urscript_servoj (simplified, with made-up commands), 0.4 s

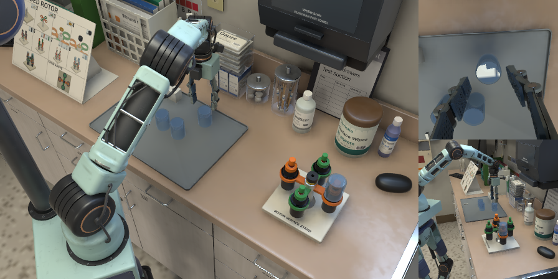R joints -24 47 34 80 -28 62 19, 438 412 110, 0 -1 -100, 70 -71 0, 63. Torso joints 441. Base. Camera 145 -570 1077, 20 63 -75, 94 -33 -3
servoj([-0.4212, 0.8233, 0.6013, 1.3946, -0.4919, 1.0836, 0.3292])
rq_move(138)
set_torso([0.441])
set_base([0.000, 0.000, 0.0000])

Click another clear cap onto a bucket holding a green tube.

servoj([-0.4136, 0.8285, 0.6089, 1.4017, -0.5015, 1.0713, 0.3336])
set_base([0.000, 0.000, 0.0001])
